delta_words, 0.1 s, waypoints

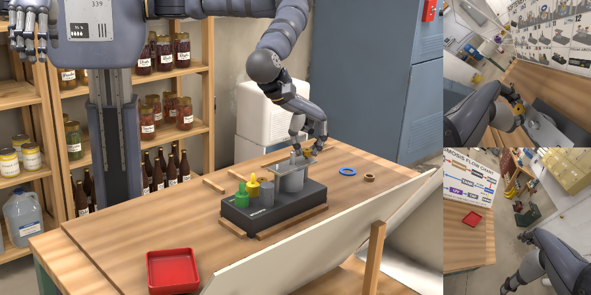R -340 221 990, 0 100 0, 4 0 -100, 96, tips 15 -12 123, 21 106 124, 4 106 125, -13 107 122, -28 104 102. L 193 462 1055, 0 100 0, -97 0 -24, 17, tips 16 -30 124, 24 -63 125, 6 -63 125, -10 -42 56, -22 -41 51. Base. Camera 1445, 0 40 92, 100 0 0

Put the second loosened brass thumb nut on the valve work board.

R right 0t500500500 L up 13 tipaway 0 close 14t501487496i499508498m500505498r499498499l500500500 B500500500
